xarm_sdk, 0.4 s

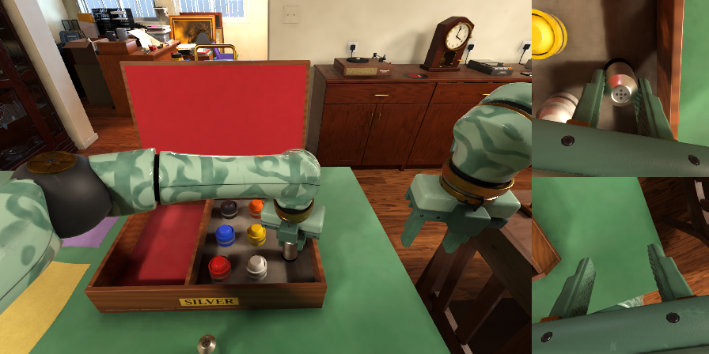R 470 -263 186, 11 -2 -99, -18 -98 0, 54. L 558 -54 78, 20 -4 -98, -28 -96 -2, 30. Base. Head 0 35. Camera 199 0 507, 81 0 -58, 0 -100 0
right.set_servo_cartesian([469.8, -263.4, 186.0, 179.8, -6.2, -10.2])
right.set_gripper_position(418)
left.set_servo_cartesian([558.5, -54.3, 78.4, -179.1, -11.9, -16.4])
left.set_gripper_position(231)
base.move(0.0, 0.0, 0.0)
head.move(0.0, 35.5)

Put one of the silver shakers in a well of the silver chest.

left.set_servo_cartesian([558.8, -53.9, 60.0, -179.1, -11.9, -16.3])
left.set_gripper_position(171)
